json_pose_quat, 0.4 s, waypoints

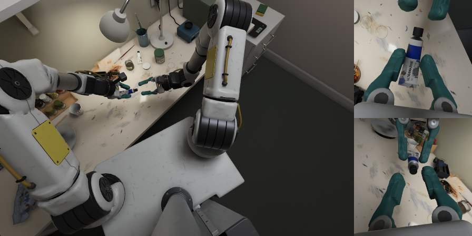R 400 -86 171, 34 92 -19, 77 -16 62, 25. L 423 -17 164, 5 -57 -82, -90 33 -28, 21. Camera -8 -28 805, 31 -18 -93, -49 -87 0
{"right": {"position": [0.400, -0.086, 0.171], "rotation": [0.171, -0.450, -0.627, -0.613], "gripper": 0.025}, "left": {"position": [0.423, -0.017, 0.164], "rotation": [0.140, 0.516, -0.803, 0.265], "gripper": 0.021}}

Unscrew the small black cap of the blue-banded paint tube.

{"right": {"position": [0.410, -0.064, 0.163]}, "left": {"gripper": 0.019}}
